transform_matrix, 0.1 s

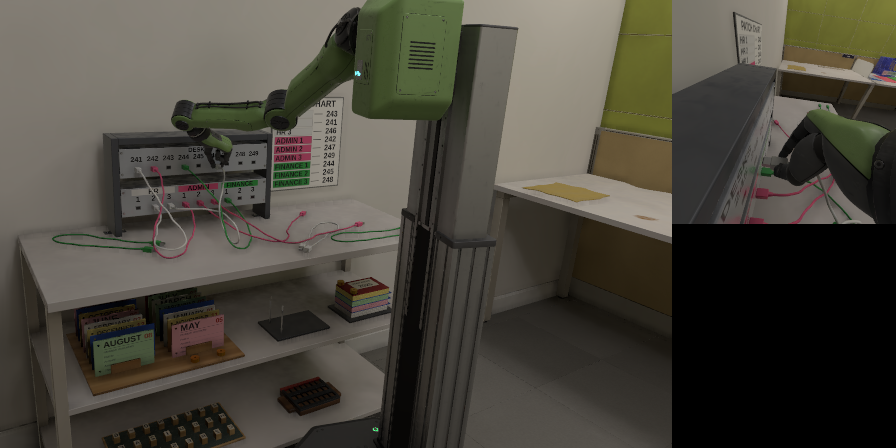R 334 -653 967, -2 -44 -90, -100 -5 5, 2, tips 15 35 124, 16 59 126, 7 45 63, -10 42 56. Base. Camera 590 1148 1352, -33 -90 -30, -94 33 7
matrix: 0.071 -0.997 -0.021 0.334 -0.896 -0.055 -0.440 -0.653 0.438 0.050 -0.898 0.967; gripper: 0.002; thumb: 0.015 0.035 0.124; index: 0.016 0.059 0.126; middle: 0.007 0.045 0.063; ring: -0.010 0.042 0.056
base: 0.000 0.000 0.000

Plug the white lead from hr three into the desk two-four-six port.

matrix: 0.077 -0.997 -0.013 0.334 -0.892 -0.063 -0.447 -0.657 0.445 0.046 -0.895 0.966; gripper: 0.000; thumb: 0.020 0.071 0.106; index: 0.023 0.024 0.106
